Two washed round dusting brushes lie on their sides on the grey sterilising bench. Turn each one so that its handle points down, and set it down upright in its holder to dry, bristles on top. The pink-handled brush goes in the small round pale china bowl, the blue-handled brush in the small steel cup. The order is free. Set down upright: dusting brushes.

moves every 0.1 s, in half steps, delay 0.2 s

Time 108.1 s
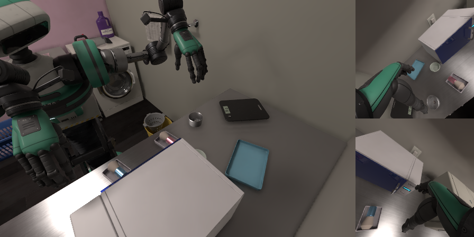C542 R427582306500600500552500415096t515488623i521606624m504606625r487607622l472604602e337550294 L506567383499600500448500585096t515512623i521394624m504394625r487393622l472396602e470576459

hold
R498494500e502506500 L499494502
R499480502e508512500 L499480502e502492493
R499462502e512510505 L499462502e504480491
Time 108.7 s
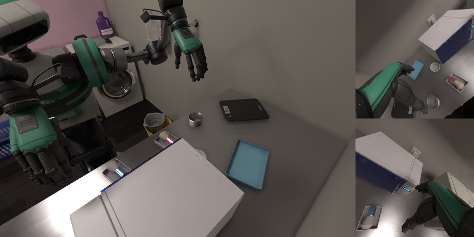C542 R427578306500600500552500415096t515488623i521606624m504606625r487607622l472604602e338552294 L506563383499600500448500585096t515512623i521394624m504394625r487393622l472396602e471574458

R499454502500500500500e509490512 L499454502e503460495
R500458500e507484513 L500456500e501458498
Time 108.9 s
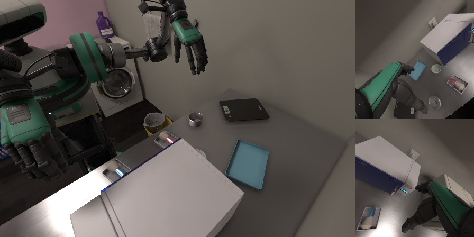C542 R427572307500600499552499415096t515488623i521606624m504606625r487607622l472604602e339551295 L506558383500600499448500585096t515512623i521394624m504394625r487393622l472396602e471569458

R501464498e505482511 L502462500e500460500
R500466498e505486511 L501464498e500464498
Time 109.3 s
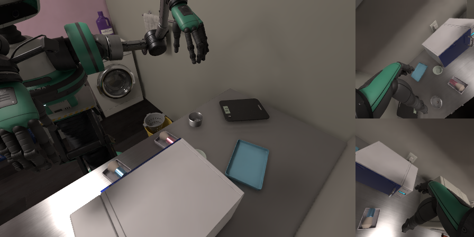C542 R427562306500600500552500415096t515488623i521606624m504606625r487607622l472604602e341548298 L506548383500600499448500585096t515512623i521394624m504394625r487393622l472396602e471561457

R500468500e510494514 L500466500e500470494
R501482498500500502500e510506514 L502480500502500500500e500484490
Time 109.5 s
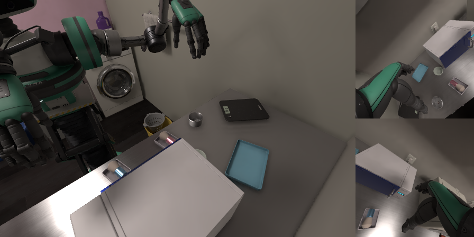C542 R427559306500600500552500415096t515488623i521606624m504606625r487607622l472604602e341546299 L506545383500600499448500585096t515512623i521394624m504394625r487393622l472396602e471557457

Re509514510 Le501498489
hold
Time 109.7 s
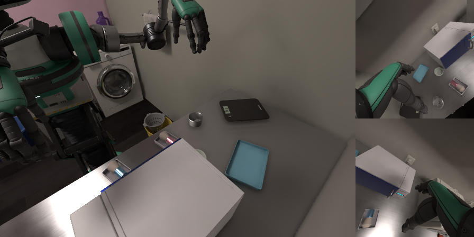C542 R427557306500600500552500415096t515488623i521606624m504606625r487607622l472604602e342546300 L506542383500600500448500585096t515512623i521394624m504394625r487393622l472396602e471554456

L500502498
hold
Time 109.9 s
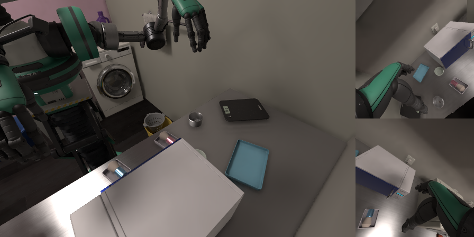C542 R427558306499600500552500415096t515488623i521606624m504606625r487607622l472604602e343548301 L506543383500600500448499585096t515512623i521394624m504394625r487393622l472396602e471555455

hold
R499498502
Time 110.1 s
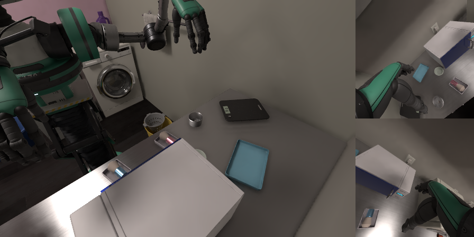C542 R427557306499600500552500415096t515488623i521606624m504606625r487607622l472604602e343548301 L506542382500600500448500585096t515512623i521394624m504394625r487393622l472396602e471555455

Li498500500m500512501r500507501l500501501
Li496500500m500543488r500533498l502518507
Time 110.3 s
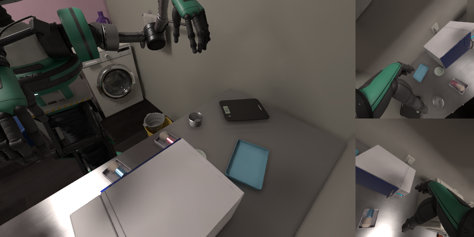C542 R427557306499600500552500415096t515488623i521606624m504606625r487607622l472604602e343548301 L506542383500600500448500585096t515512623i521394624m504394625r487393622l472396602e471555455

Li495500500m501558464r502561474l505549500
Lm502542455r502553453l507562474
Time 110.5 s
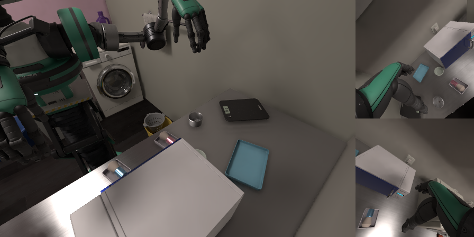C542 R427557306499600500552500415096t515488623i521606624m504606625r487607622l472604602e343548301 L506542383500600500448500585093t515512623i519394624m504413624r487407623l472401605e471555455

Li498500500m502518467r504528453l505541452
Lm501504487r502506474l503514463
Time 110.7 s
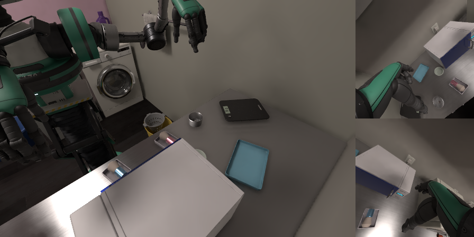C542 R427557306499600500552500415096t515488623i521606624m504606625r487607622l472604602e343548301 L506542383500600500448500585073t515512623i516396624m505453592r489455595l476448600e471555455

Lm500501493r500501492
Lr500499495l500499494
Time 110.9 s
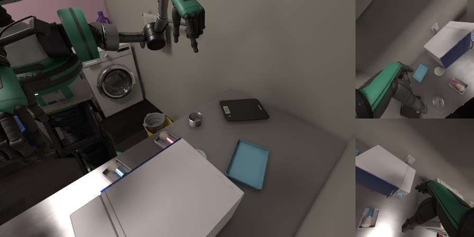C542 R427557306499600500552500415096t515488623i521606624m504606625r487607622l472604602e343548301 L506542383500600500448500585072t515512623i515395624m506456579r490460571l479462565e471555455

L498502499500502500500t500495501i500505501m500500497l500499496
L493508496500506498500t500490502i500510502
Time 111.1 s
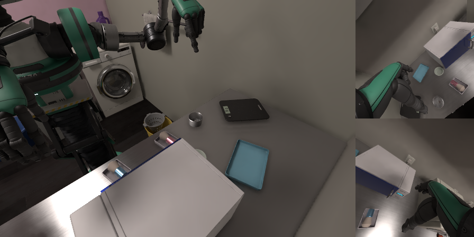C542 R427557306499600500552500415096t515488623i521606624m504606625r487607622l472604602e343548301 L506542383500600500448500585072t515512623i515394624m506456575r490460569l479462562e471555455

L485522491499514494500t500488501i500512501r500500499
L478538485499522488500t500487500i500513500
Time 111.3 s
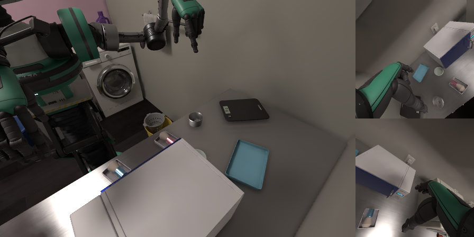C542 R427557306499600500552500415096t515488623i521606624m504606625r487607622l472604602e343548301 L506543382500600500450500586064t515507624i515400625m506456575r490459566l478461560e471556455

L472554480499528486500t500490500i500511500
L470566479498532484500t500489500i500512500
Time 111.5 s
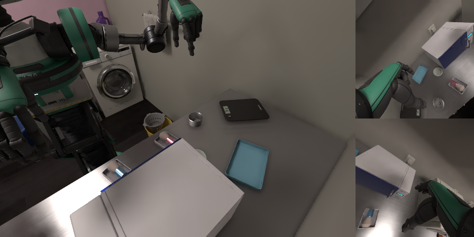C542 R427557306499600500552500415096t515488623i521606624m504606625r487607622l472604602e343548301 L504547381504600499456502590051t515498625i515409625m506456575r490460566l479461560e470561454

L470574479498532484500t500488500i500512500
L470580481498532484500t500490500i500510500
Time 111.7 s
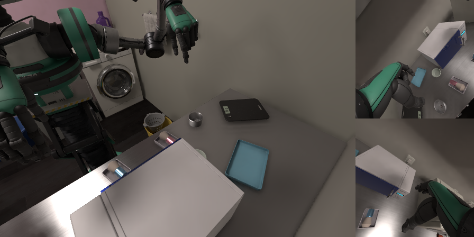C542 R427557306499600500552500415096t515488623i521606624m504606625r487607622l472604602e343548301 L501554378510600498467505594041t515492625i515416626m506456575r490460566l479461560e468568454

L470580481500532485500t500492500i500505500
L471580483500532485500t500499500i500504500
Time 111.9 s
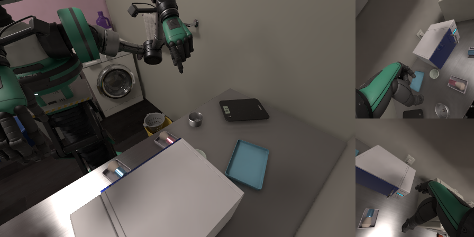C542 R427557306499600500552500415096t515488623i521606624m504606625r487607622l472604602e343548301 L498562376515599496479507597030t515485625i515424625m506456575r490460566l479461560e464577453

L473580484498532484500t501488498i501515497m500500498r500500498l500500498
L475580484498532484500t500498500i500501500m500500499r499500500l501500500e446548516
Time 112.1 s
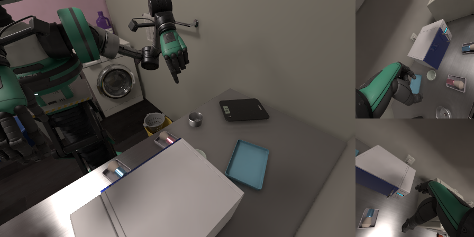C542 R427557306499600500552500415096t515488623i521606624m504606625r487607622l472604602e343548301 L495570374520598494490508599026t515482625i516426626m506457575r490460566l479461560e459583454

L475580483498530484500m500500501r500500501e445540520
L476582485499530486500i499493501m500500501r500500501l500500501
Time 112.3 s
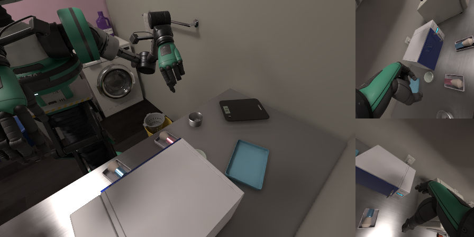C542 R427557306499600500552500415096t515488623i521606624m504606625r487607622l472604602e343548301 L493579372525596491502509600016t516476624i516434624m506457573r490460565l479461559e454589455

L476584485499532486500
L478582485498532484500
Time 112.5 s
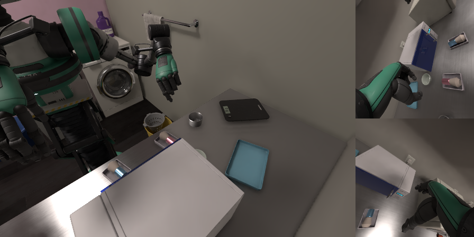C542 R427557306499600500552500415096t515488623i521606624m504606625r487607622l472604602e343548301 L490587370529595487514509599022t515479625i516428625m506457574r490460566l479461560e448592457

L480582486498532484500
L481582488498532484500
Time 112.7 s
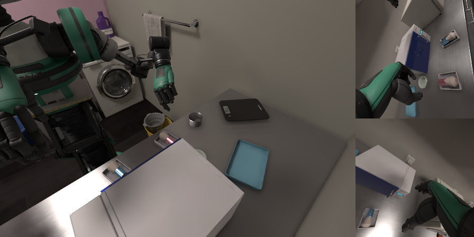C542 R427557306499600500552500415096t515488623i521606624m504606625r487607622l472604602e343548301 L488596369533593483526509596023t515480625i515427625m506457574r490460566l478461560e443595459

L481582490498532484500
L483582490498532484500
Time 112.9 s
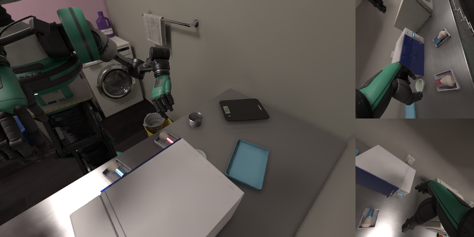C542 R427557306499600500552500415096t515488623i521606624m504606625r487607622l472604602e343548301 L485607367536590477540507591023t515480625i515427625m506457574r490460566l478461560e438597461

L486576493498532484500
L491564496499530486500
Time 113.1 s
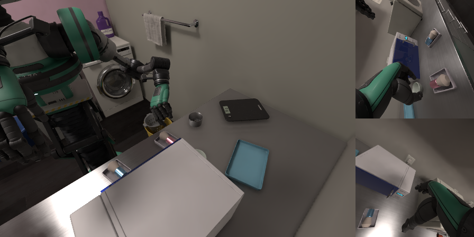C542 R427557306499600500552500415096t515488623i521606624m504606625r487607622l472604602e343548301 L484613366538589474548506588023t515480625i515427625m506457574r490460566l478461560e435598462

L495548497499526486500
L498532499500522490500
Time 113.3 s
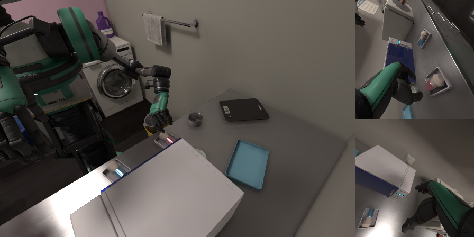C542 R427557306499600500552500415096t515488623i521606624m504606625r487607622l472604602e343548301 L483620365540586469557503582023t515480625i515427625m506457574r490460566l478461560e433598463

L498516500500514494500
L498506500
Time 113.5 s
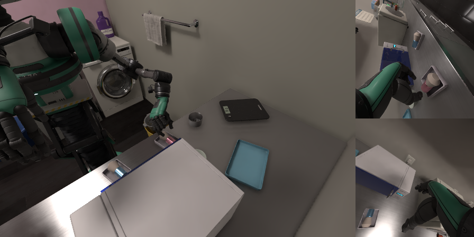C542 R427557306499600500552500415096t515488623i521606624m504606625r487607622l472604602e343548301 L483624365541584465564501577023t515480625i515427625m506457574r490460566l478461560e433598463

hold
hold
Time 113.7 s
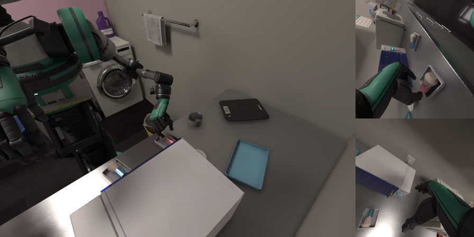C542 R427557306499600500552500415096t515488623i521606624m504606625r487607622l472604602e343548301 L483625365540584464566500575023t515480625i515427625m506457574r490460566l478461560e433598464

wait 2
L500508500
L498518500
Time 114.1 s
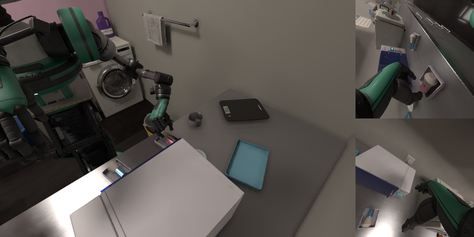C542 R427557306499600500552500415096t515488623i521606624m504606625r487607622l472604602e343548301 L483625365540584464566500575023t515480625i515427625m506457574r490460566l478461560e433598464

L496530501
L496536501
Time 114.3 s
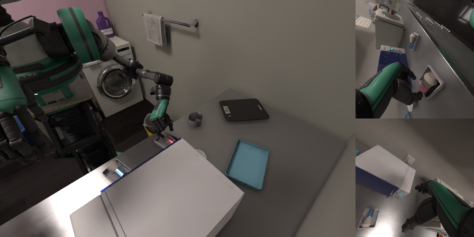C542 R427557306499600500552500415096t515488623i521606624m504606625r487607622l472604602e343548301 L482627365540584464566500575023t515480625i515427625m506457574r490460566l478461560e432598464

L498534500
L500528500
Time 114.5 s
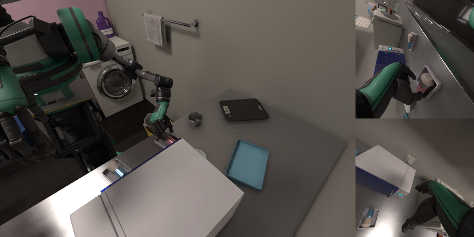C542 R427557306499600500552500415096t515488623i521606624m504606625r487607622l472604602e343548301 L482631365540584464566500575023t515480625i515427625m506457574r490460566l478461560e431598464

L500520500
L500512500500502498500
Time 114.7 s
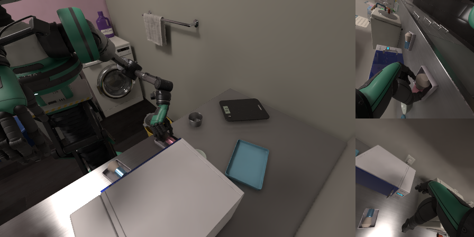C542 R427557306499600500552500415096t515488623i521606624m504606625r487607622l472604602e343548301 L482634365541584464566500575023t514480625i515427625m506457574r490460566l478461560e430599463

hold
Lt504500500
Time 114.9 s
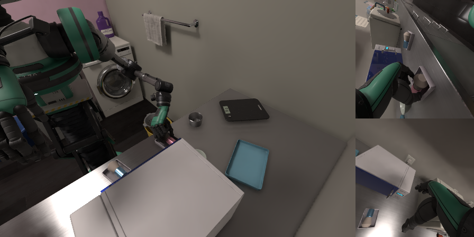C542 R427557306499600500552500415096t515488623i521606624m504606625r487607622l472604602e343548301 L482634365541584464566500575023t512480624i515427625m506457574r490460566l478461560e430599463

Lt505500500
Lt506500500
Lt505496500i500502500
Lt504491500i500508500
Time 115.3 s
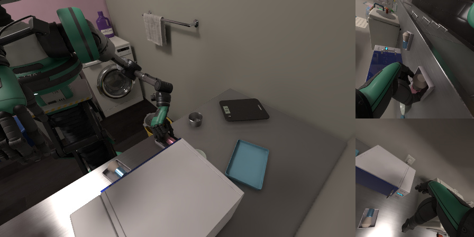C542 R427557306499600500552500415096t515488623i521606624m504606625r487607622l472604602e343548301 L482635365541584464567499575023t512480624i515427625m506457574r490460566l478461560e430599464

Lt504497500i500504500
Lt504494499i500506499m500500499r500500499l501500499
Lt505486498i502512497m500500497r500500497l501500497
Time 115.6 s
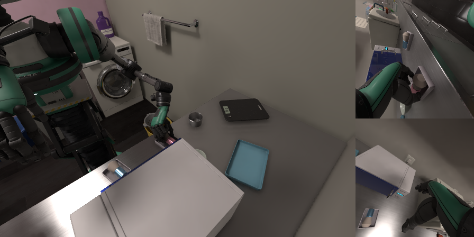C542 R427557306499600500552500415096t515488623i521606624m504606625r487607622l472604602e343548301 L482635365542584464567499575017t511476624i515431625m506457574r490460566l478461560e430599464

Lt505479495i502519494m500500497
L500504500500500502500m500500497r500500497l501500497
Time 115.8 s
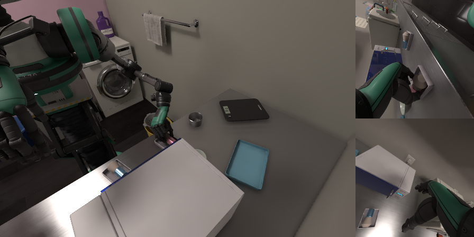C542 R427557306499600500552500415096t515488623i521606624m504606625r487607622l472604602e343548301 L482635365541584464567499575015t511475623i515433625m506457573r490460566l479461559e430599464

L500502500t506481495i503518494m500500497r500500497
L500498500m500500497r500500497l500500498
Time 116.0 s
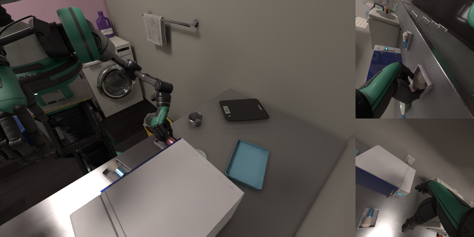C542 R427557306499600500552500415096t515488623i521606624m504606625r487607622l472604602e343548301 L482635365541584464567499575013t511473623i515434625m506457571r490460563l479461557e430599463

L500492500m500500497r500500497l500500498
L500482500500500502500i502518494m500500497r500500497l500500498
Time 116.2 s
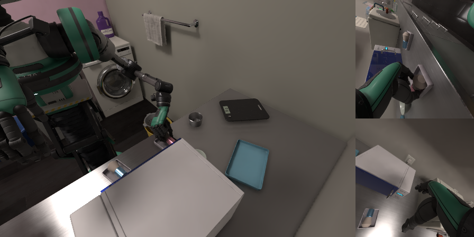C542 R427557306499600500552500415096t515488623i521606624m504606625r487607622l472604602e343548301 L482635365541584464566499575012t511473624i516434625m506457569r490460562l479461556e430599463

L500472498501498504500t503488497i500512497m500500497l500499498
L500466498500494506500t501493498i499507498m500500497r500499498l500499498
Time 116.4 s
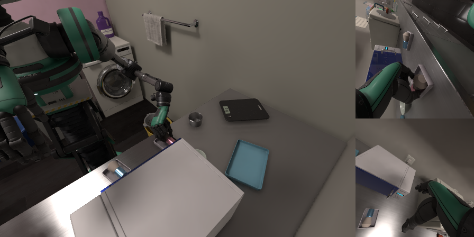C542 R427557306499600500552500415096t515488623i521606624m504606625r487607622l472604602e343548301 L482634365541584464567500575012t513473624i517434625m506457567r490460560l479461554e431599464

L503464497498488515500i500507498
L505464497495482522500m500499498r500499498l500499499
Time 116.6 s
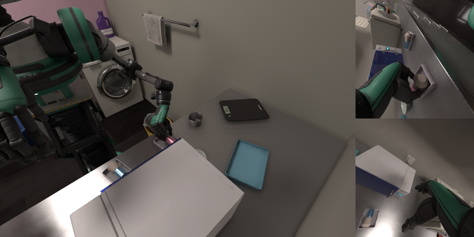C542 R427557306499600500552500415096t515488623i521606624m504606625r487607622l472604602e343548301 L482631365540585465566500575013t514473624i515434625m506456565r490460558l479460553e432598463

L511468493496478526500r499499499l500499499e505510480
L512470491497476528500
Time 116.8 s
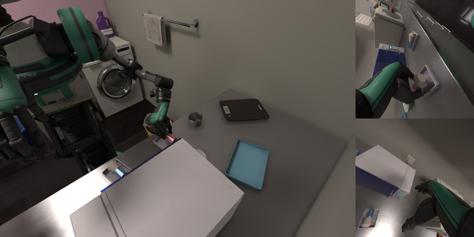C542 R427557306499600500552500415096t515488623i521606624m504606625r487607622l472604602e343548301 L482627365536587466562505579014t514474624i515434625m506456564r490459558l479460552e433598462

L516474488497474530500t500492499r500499499l500499499
L519476485495474530500
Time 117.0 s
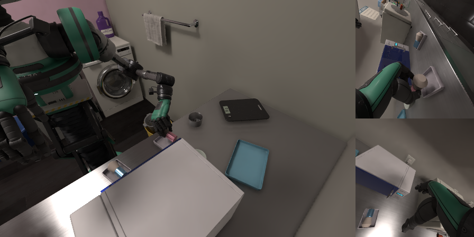C542 R427557306499600500552500415096t515488623i521606624m504606625r487607622l472604602e343548301 L483624364531589467554512583014t514474624i515434625m506456563r490459557l478459551e433600460

L523480484495474528500
L523482484497474528500
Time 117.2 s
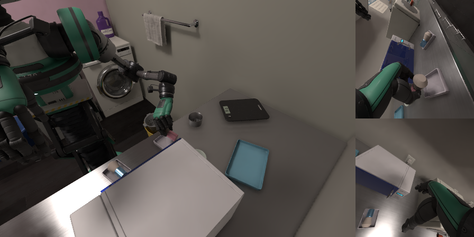C542 R427557306499600500552500415096t515488623i521606624m504606625r487607622l472604602e343548301 L485622363524592469544518588014t513474624i515434625m506456563r490458556l478458551e435600458

L523484484497476528500
L524486482495476528500
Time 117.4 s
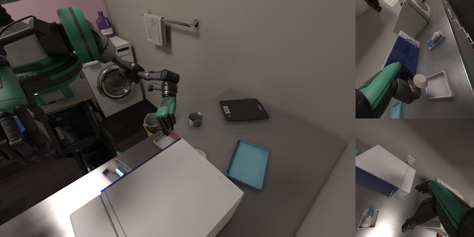C542 R427557306499600500552500415096t515488623i521606624m504606625r487607622l472604602e343548301 L487619360515594469531525592014t513474624i515434625m506456563r490458556l478458551e436601455

L524488482495474528500t500491498m500499500r499499500
L524490482497474528500
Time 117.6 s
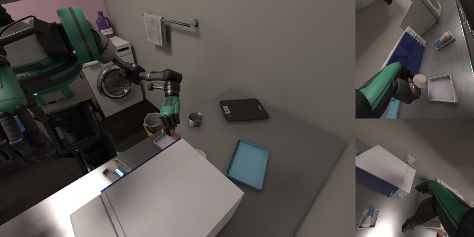C542 R427557306499600500552500415096t515488623i521606624m504606625r487607622l472604602e343548301 L489618359510595469523528593014t513474624i515434625m506456563r490458556l478458551e438601453

L524492482497476528500
L526492481495476528500
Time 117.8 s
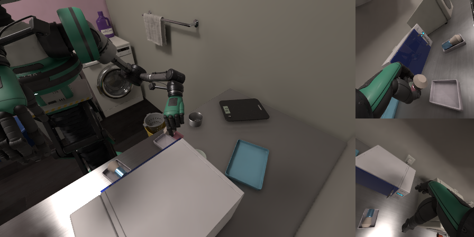C542 R427557306499600500552500415096t515488623i521606624m504606625r487607622l472604602e343548301 L491617357503595468511531594014t512474624i515434625m506455563r490458556l478458551e439602450

L526492481495474528500
L526492481497474528500
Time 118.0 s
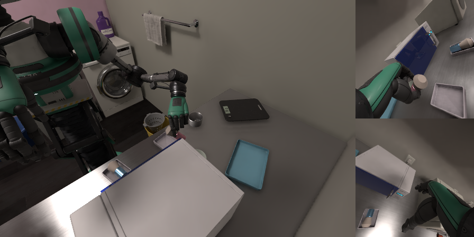C542 R427557306499600500552500415096t515488623i521606624m504606625r487607622l472604602e343548301 L494616355496594467500533594014t512474624i515434625m506455563r490457556l478458551e441602447

L524494482497476528500
L525494484495476528500
